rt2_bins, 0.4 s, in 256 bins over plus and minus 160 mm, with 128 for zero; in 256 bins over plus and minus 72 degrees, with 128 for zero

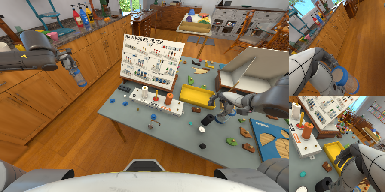R 401 -374 158, 0 0 -100, 99 12 0, 51, tips 13 17 134, 25 84 135, 7 84 136, -11 43 71. L 637 439 225, 0 0 -100, -94 -34 0, 51, tips 13 -17 134, 26 -84 136, 6 -83 135, -11 -47 60. Base. Head 0 50. Camera 130 -1 593, 64 0 -77, 0 -100 0

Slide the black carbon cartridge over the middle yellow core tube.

0 119 110 115 128 127 133 128 128 128 128 128 128 128 128 128 128 128 128 128 129 128 128 128 128 128 167 128 128 129 128 128 128 128 128 128 128 128 128 128 128 128 128 128
